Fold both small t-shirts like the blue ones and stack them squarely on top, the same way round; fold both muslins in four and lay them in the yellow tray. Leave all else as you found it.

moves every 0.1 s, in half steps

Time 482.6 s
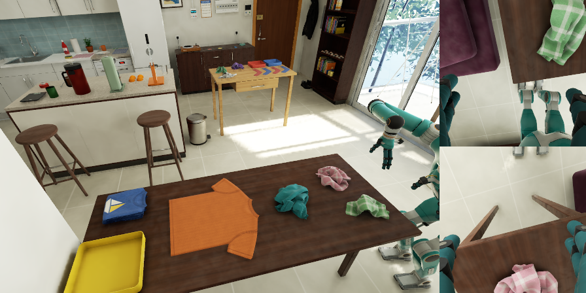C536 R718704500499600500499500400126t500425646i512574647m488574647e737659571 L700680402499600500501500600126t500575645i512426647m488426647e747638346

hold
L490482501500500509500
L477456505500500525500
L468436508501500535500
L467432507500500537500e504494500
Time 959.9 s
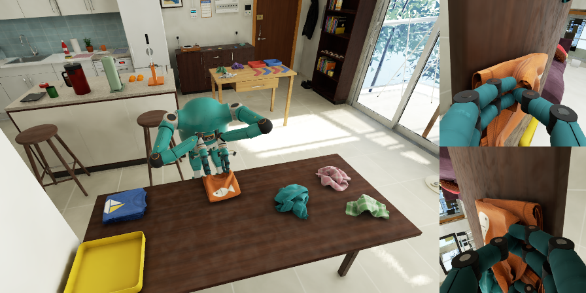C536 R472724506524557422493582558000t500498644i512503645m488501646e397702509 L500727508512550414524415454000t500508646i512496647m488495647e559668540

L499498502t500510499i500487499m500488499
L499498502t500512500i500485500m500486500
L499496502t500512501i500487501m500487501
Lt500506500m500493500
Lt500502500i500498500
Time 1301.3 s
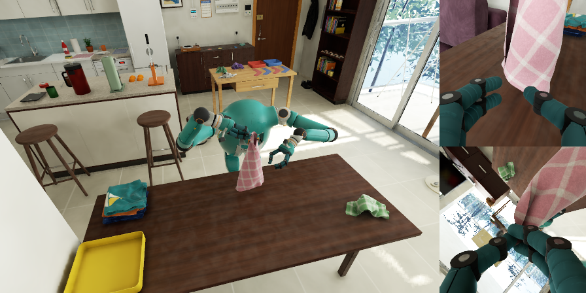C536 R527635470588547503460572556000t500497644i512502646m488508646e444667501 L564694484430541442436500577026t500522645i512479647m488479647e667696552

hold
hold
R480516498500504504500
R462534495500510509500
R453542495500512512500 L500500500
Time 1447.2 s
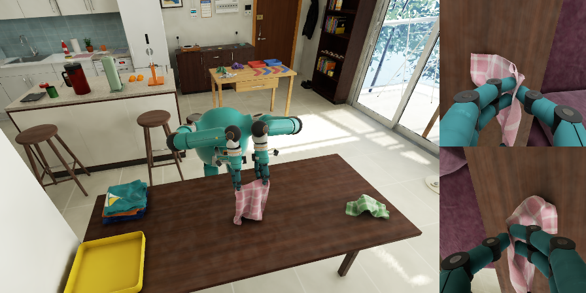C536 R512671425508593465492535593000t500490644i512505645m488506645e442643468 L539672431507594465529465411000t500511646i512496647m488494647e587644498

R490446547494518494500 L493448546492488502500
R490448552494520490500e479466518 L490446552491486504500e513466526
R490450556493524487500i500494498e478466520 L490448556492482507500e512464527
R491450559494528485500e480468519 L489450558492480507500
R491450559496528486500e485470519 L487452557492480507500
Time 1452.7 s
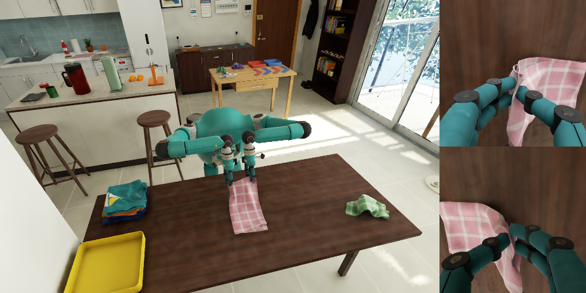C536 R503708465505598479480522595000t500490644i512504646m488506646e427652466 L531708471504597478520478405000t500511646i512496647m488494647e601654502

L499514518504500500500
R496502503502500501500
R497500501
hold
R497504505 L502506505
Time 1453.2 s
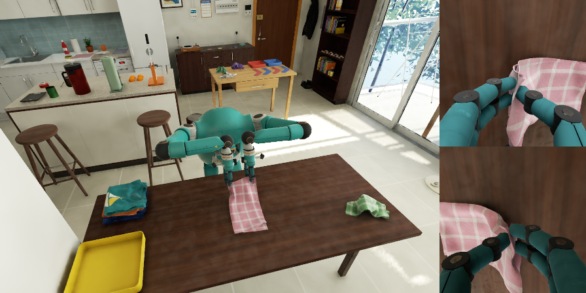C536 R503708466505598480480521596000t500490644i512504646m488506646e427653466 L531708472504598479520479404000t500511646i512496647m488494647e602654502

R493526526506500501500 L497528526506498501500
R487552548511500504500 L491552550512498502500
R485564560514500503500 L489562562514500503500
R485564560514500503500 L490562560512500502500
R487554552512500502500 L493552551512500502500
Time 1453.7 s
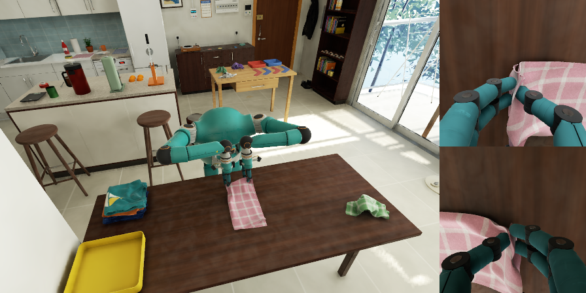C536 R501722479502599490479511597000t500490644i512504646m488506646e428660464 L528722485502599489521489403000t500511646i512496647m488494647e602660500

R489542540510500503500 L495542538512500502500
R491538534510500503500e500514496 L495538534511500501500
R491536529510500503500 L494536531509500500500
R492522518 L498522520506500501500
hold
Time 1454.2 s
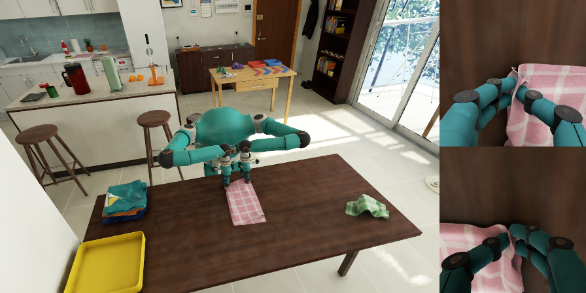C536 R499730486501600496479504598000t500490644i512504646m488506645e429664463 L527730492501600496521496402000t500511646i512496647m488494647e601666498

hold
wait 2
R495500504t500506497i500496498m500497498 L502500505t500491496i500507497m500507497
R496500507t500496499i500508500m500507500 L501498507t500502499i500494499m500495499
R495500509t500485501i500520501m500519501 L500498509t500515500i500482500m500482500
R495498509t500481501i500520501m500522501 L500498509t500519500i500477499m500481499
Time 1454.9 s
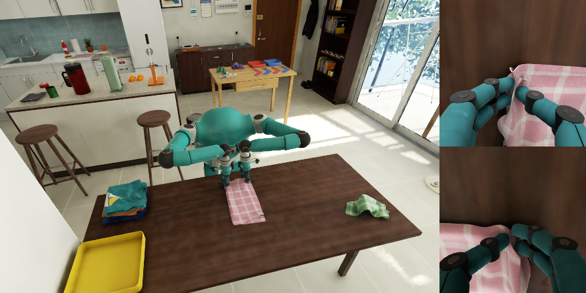C536 R499730487501600496479504598008t500486644i512510646m488512645e429664463 L527730493501600496521496402006t500514645i512492646m488489646e601666498

R498496508t500484502i500519501 L501496507t500517500i500479500m500481500
R501496507 L499494506m500489500
R500488509t500497500 L498488508t500503500
R498478508 L498480508m500498500
R498472508 L498474508
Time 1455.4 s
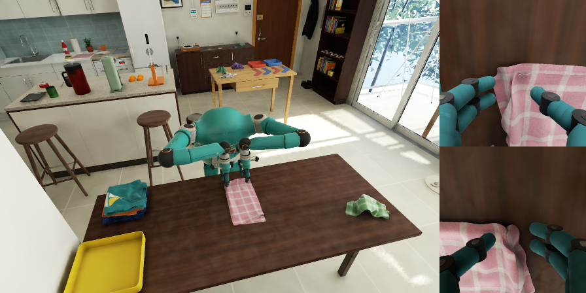C536 R498727489500600496479504598042t500470645i512529647m488529646e429662463 L527727495501600496521496402042t500530645i512471646m488471647e601664499

R499470506 L499470506
R502460496 L500460496498500499500
R503448486498502499500 L503448486496500500500
R504442480496502498500 L503442481496500500500e502462513
R503446481496500500500 L503446481496500498500
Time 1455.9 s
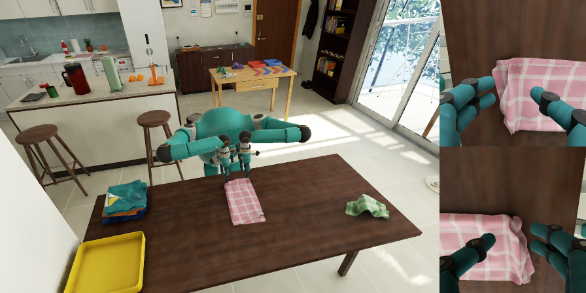C536 R498715487501600495480506598042t500470645i512529647m488529646e428656465 L527715493501600494521494402042t500530645i512471646m488471647e601657501

R502466488 L502468488
R500488496498500499500 L500490496
hold
R500502500
hold
hold
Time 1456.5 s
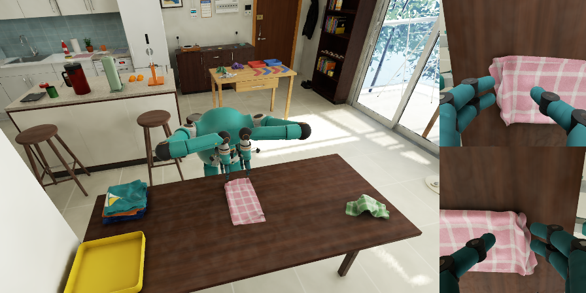C536 R499711486502600493480507598042t500470645i512529647m488529646e427654466 L527711492502600493521493402042t500530645i512471646m488471647e601655501

hold
R503502499
hold
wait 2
R502516501502500501500t500504500i500495500m500496500e503500499 L498514504502500501500t500495500i500504500m500505500
R505534503506500501500 L498528508504500502500
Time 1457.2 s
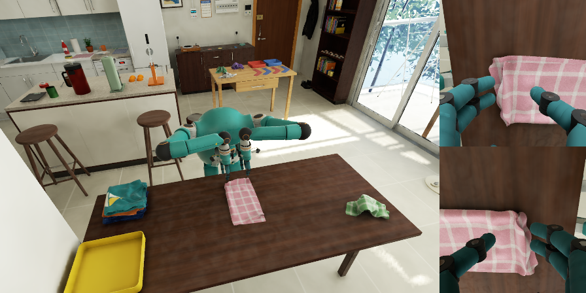C536 R499712486501600494480507598041t500471645i512528647m488528646e428654466 L527712492502600494521493402041t500529645i512471646m488472647e601655501

R507540504506500501500t500505500i500495500m500496500 L499536511506500501500t500495500i500504500m500505500
R507542504506500501500t500504500i500495500m500496500 L499536511508500502500t500499500i500501500m500501500
R506540501506500501500t500504500m500496500 L497534510506500501500t500496499i500503499m500503499
R506540501m500498500 L498534508506500501500t500499500i500503500m500501500
R505534496502500501500m500498500 L497528505t500497500i500502500m500502500
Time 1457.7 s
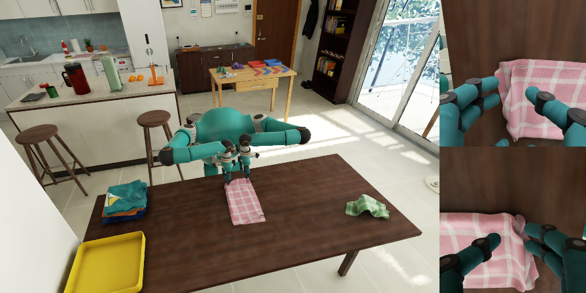C536 R501723487500600499480501598028t500477645i512522647m488522646e430661463 L526721495500600499520499402030t500524645i512476646m488477646e601662499

R502528492t500503499i500497499m500498500 L499524502t500494498i500504499m500505499
R501526489t500500501i500499500m500499500 L500522500t500499500i500500501m500501500
R501526489 L500522500t500502501m500499501
R502526488i500501500 L500520500i500499501
R501524489 L500520500
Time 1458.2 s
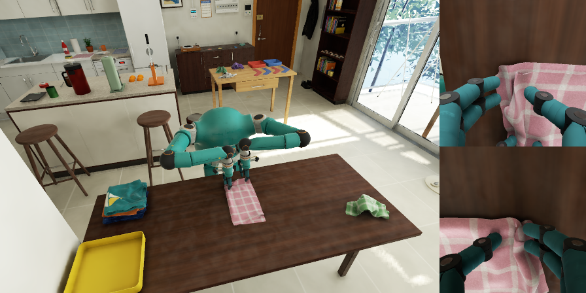C536 R502731484500600500480500598026t500478646i512520647m488521646e431666463 L526727495500600500521500402029t500523645i512477647m488478647e601665498

R501516494t500500499 Lt500501500m500499500
hold
L500500500
Rm500499501
R500506500500500500500t500495500i500506501m500505501
R499506502t500486500i500517501m500516501
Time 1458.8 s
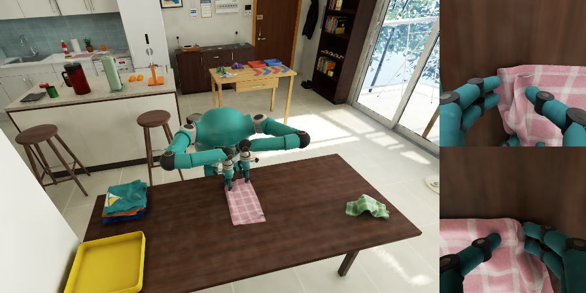C536 R502732483500600500480500598029t500476645i512522646m488522646e431667462 L526729495500600500521500402030t500524645i512477647m488477647e601666498

R500506504t500481500i500526500m500525500
R498506508i500528500m500527500
R497506510t500491500i500524499m500523499
R497506510t500495500i500517499m500516499
R497506510i500509499
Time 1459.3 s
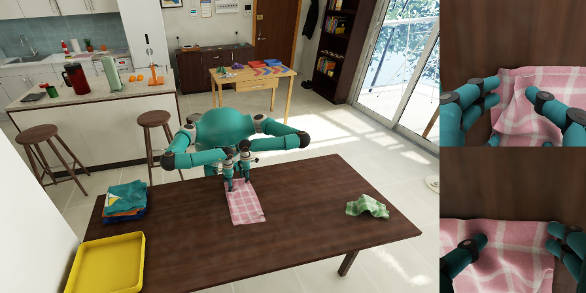C536 R502732485500600500480500598073t500460645i512551645m488549645e431667462 L526729495500600500521500402030t500524645i512477647m488477647e601666498

R497504510t500500501i500505500m500505500
R497504510t500506500i500493501m500494501
R497504510t500511499i500487501m500488501
R497504510t500513498i500486501m500486501
R498504508i500488500m500488500
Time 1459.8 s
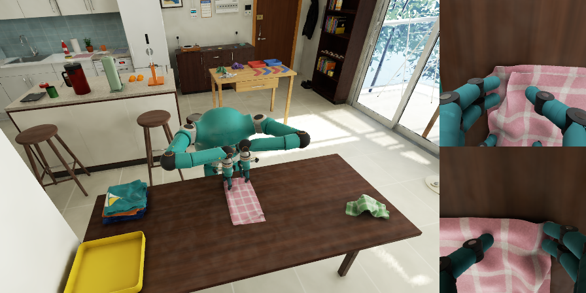C536 R501732487500600500480500598055t500470644i512543646m488542646e431667462 L526729495500600500521500402030t500524645i512477647m488477647e601666498

R499504506i500491500
Rt500502500m500494500
Rt500501501
Rt500500501
Ri500498501
hold
Rt500499501m500499501 Lt500497500i500503500m500503500
L500502500t500495500i500505500m500506500
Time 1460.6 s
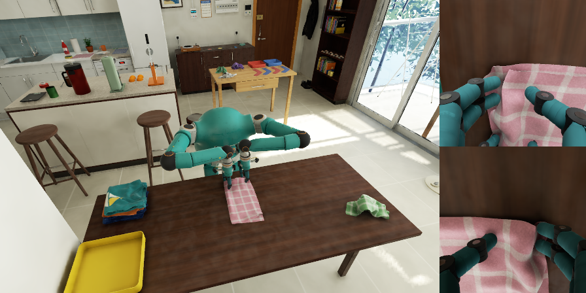C536 R501732488500600500480500598047t500472645i512537646m488535646e431667462 L526729495500600500521500402028t500523645i512478647m488478647e601666498

L501502503t500495500i500505500
L500502504t500495500i500505500m500506500
L500500504t500495500i500505500m500506500
L498500504t500495500i500505500m500506500
L498500504t500495500i500505500m500506500
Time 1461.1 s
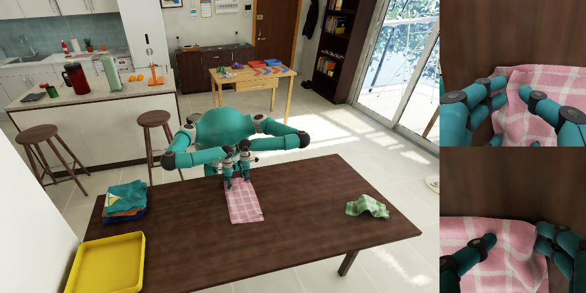C536 R501732488500600500480500598047t500472645i512537646m488535646e431667462 L526729496500600500521500402012t500515645i512485647m488487647e601667498

Lt500495500i500506500m500506500
L500502504t500495500i500506500m500506500
Lt500495500i500506500m500506500
L500502504t500495500i500506500m500506500
L498500504t500495500i500506500m500506500
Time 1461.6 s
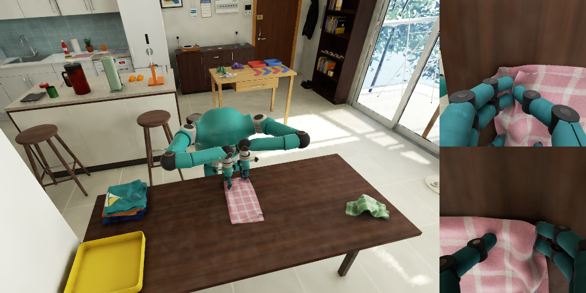C536 R501732488500600500480500598047t500472645i512537646m488535646e431667462 L526730497500600500521500402000t500508646i512493647m488495647e601667498

L498500504t500495500i500506499m500506499
Lt500495500i500506499
Lt500498499i500502499
Lt500494497i500506498m500506498
Lt500489495i500509496m500510496
Lt500488494i500510495m500511495
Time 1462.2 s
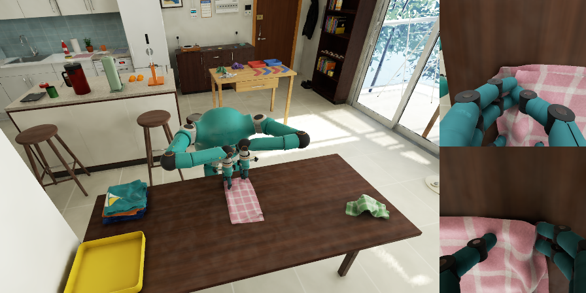C536 R501732488500600500480500598047t500472645i512537646m488535646e431667462 L526730498500600500521500402000t500504645i512498647m488500647e601667498

Li500509496
hold
hold
L498490495
L499482490
L498478487
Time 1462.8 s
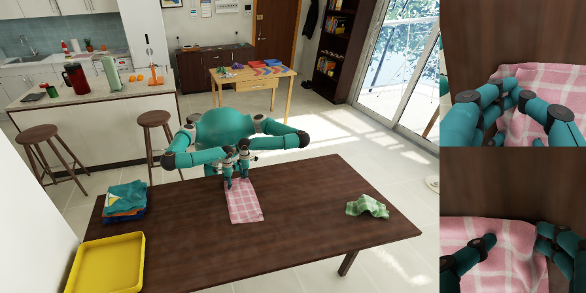C536 R501732488500600500480500598047t500472645i512537646m488535646e431667462 L525728497500600500521500402000t500504645i512498647m488500647e600666498

L496476486e495478502
L494474485
L495472484
L495472484
L495474484t500502500i500498500m500496500
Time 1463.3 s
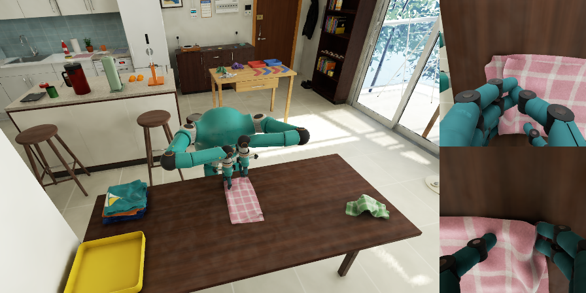C536 R501732488500600500480500598047t500472645i512537646m488535646e431667462 L524720493500600500521500402000t500504645i512498647m488500647e599661498

L497484489
Lt500501500
Lt500499500i500501500m500499500
Lt500498499i500502499m500501499
hold
Lt500499500i500501499m500501500
Lt500498500i500502499m500501500
hold
Lt500499500i500501500m500500499
Lt500501500m500499500
hold
Lt500500499
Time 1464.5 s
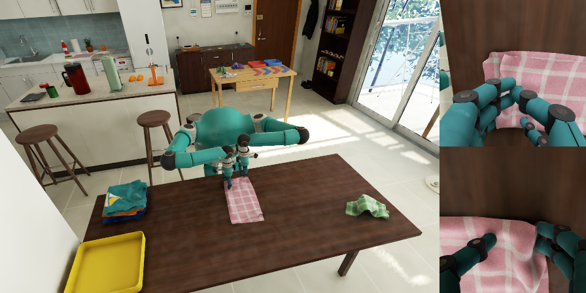C536 R501732488500600500480500598047t500472645i512537646m488535646e431667462 L524718492500600500521500402000t500505645i512496647m488496647e599660498

Lm500501500
Lt500498499i500502499
Lm500502499
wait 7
Lm500500499
Lm500500499
R498500499 L500500500t500499500i500501499m500499500
R498488499t500498500i500498500m500498500 L498500504t500505500i500496500m500495501
R498474499t500496500i500497500m500497500 L496500507t500513501i500488500m500487501
R500464500t500496500i500496500 L495500509t500516500i500484500m500486500
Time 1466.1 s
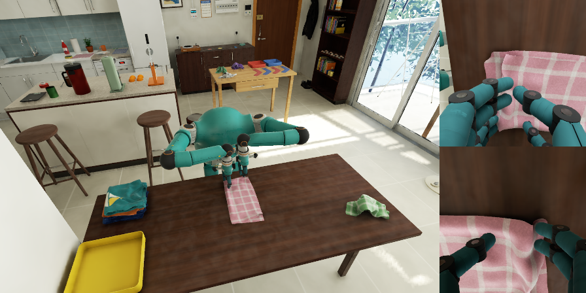C536 R501728488500600500480500598048t500469645i512535647m488534647e431665463 L523718493500600500521500402005t500512645i512490646m488489647e598660498

R496462498t500497500e490470506 L495500509t500513500i500486500m500487500
R484464487 L488504509
R474464477 L484508509
R472466473 L482510508
R472466473 L482510508
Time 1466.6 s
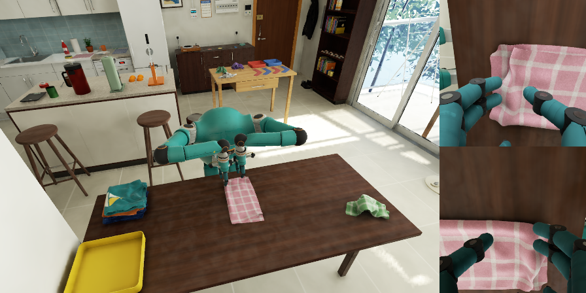C536 R496719483500600500480500598048t500467645i512532647m488533647e424659465 L520720495500600500521500402025t500522645i512479646m488479647e595660496

R471466475 L482510508
R476468478 L484508507
R487482486 L491504504
R496496495
hold
hold
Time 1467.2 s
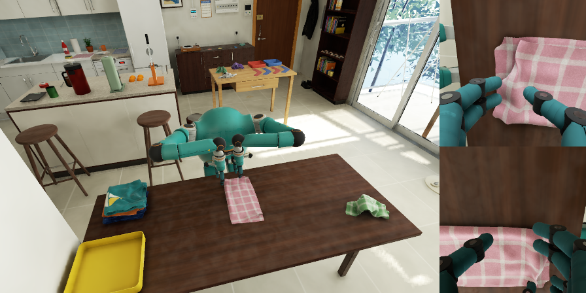C536 R492713479500600499480501598048t500467645i512532647m488533647e418657467 L517721496500600500521500402025t500522645i512479646m488479647e592661494

L500522496
L501542489
L502538488
L501524489
L500518491
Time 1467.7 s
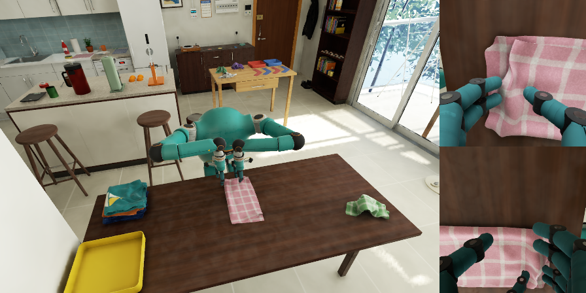C536 R492714479500600499480501598048t500467645i512532647m488533647e418657467 L517728494500600500521500402025t500522645i512479646m488479647e592666493

L502516492
L503516490
L503516490
hold
hold
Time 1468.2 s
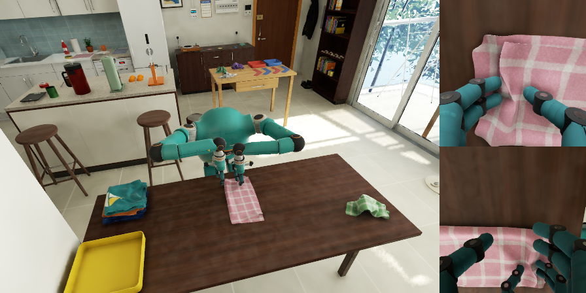C536 R492714479500600499480501598048t500467645i512532647m488533647e418657467 L518732492500600500521500402025t500522645i512479646m488479646e593668493

L500502500
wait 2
L499500502t500503500i500497500m500496500
L500500504t500512500i500487500m500486500
L499500506t500516500i500480500m500479500
L499500506i500486500m500479499
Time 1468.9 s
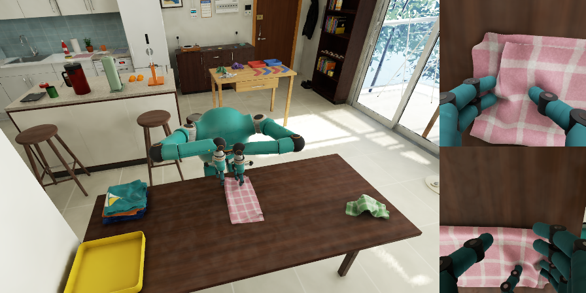C536 R492714479500600499480501598048t500467645i512532647m488533647e418657467 L518732493500600500521500402044t500531645i512469647m488469646e593668493

L501500507t500507500i500494500m500484499
L501500507m500490499
L499500506m500502500
L499500506t500497500i500502500m500504501
L499500506t500493500i500504500m500508501
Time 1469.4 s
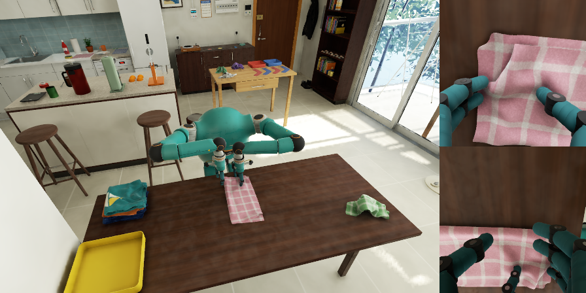C536 R492714479500600499480501598048t500467645i512532647m488533647e418657467 L518732494500600500521500402060t500537645i512463647m488457646e593668493

L499500506t500489498i500507499m500509500
L500500504t500492499
Li500505500m500505500
Lt500510502i500495501m500499501
hold
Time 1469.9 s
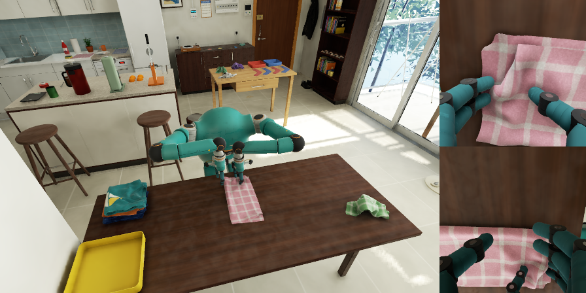C536 R492714479500600499480501598048t500467645i512532647m488533647e418657467 L518732495500600500520500402045t500529645i512469646m488465646e592668493

Lt500509501
Li500497500
hold
hold
L502486501e501486503
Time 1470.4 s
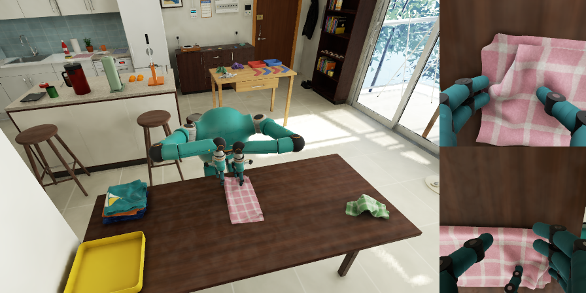C536 R492714479500600499480501598048t500467645i512532647m488533647e418657467 L518732495500600500521500402057t500538646i512463647m488464647e592668493

L504470502e506474506
L501474503
hold
L500498500
hold
Lt500497500i500503500m500503500
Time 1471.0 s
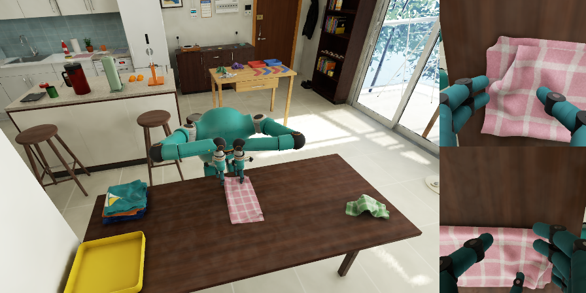C536 R492714479500600499480501598048t500467645i512532647m488533647e418657467 L518728496500600500521500402057t500538646i512463647m488464647e593665494

L506496501t500489500i500511500m500511500
L512492502t500488500i500512500m500512500
L516488504t500488500i500512500m500513500
L518488505t500496499i500503499m500503499
L518488505t500498500i500502500m500502500
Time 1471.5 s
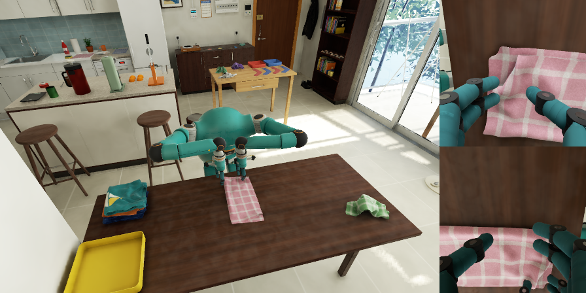C536 R492714479500600499480501598048t500467645i512532647m488533647e418657467 L522725497500600500520500402032t500525645i512476647m488476647e596663496

L516488504t500497499i500502499m500502499
L512492502t500493499i500506499m500506499
Lt500499500i500501500m500501500
L500500500t500497499i500503499m500503499
Lt500501501i500500501m500499501
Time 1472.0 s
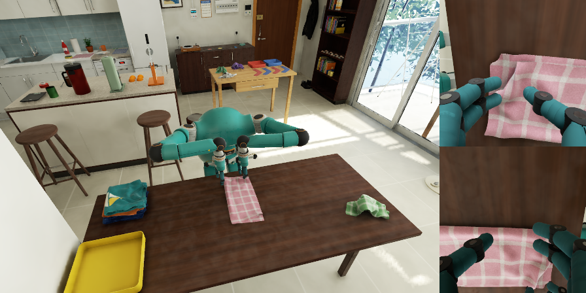C536 R492714479500600499480501598048t500467645i512532647m488533647e418657467 L524724497500600500521500402025t500521645i512479646m488480646e599662498

hold
L502514496
L505530491
L508528486
L507516483
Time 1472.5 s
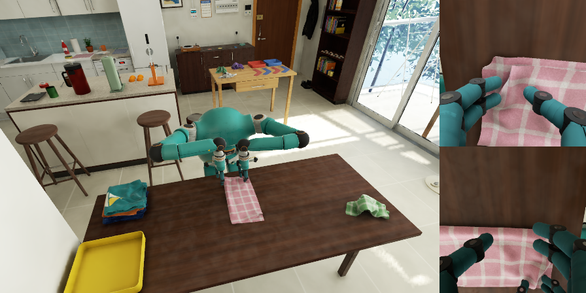C536 R492714479500600499480501598048t500467645i512532647m488533647e418657467 L525729495500600500520500402026t500522646i512479647m488478647e599665497

L503508481
L503506481
L503508486
L504510489
L501512489
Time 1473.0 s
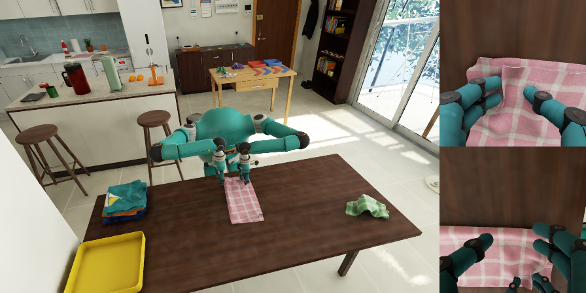C536 R492714479500600499480501598048t500467645i512532647m488533647e418657467 L526731491500600500521500402026t500522646i512479647m488478647e600667497

L501512489
L501510494
hold
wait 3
L499504502t500507500i500493500m500492500
L500504504t500516500i500485500m500482500
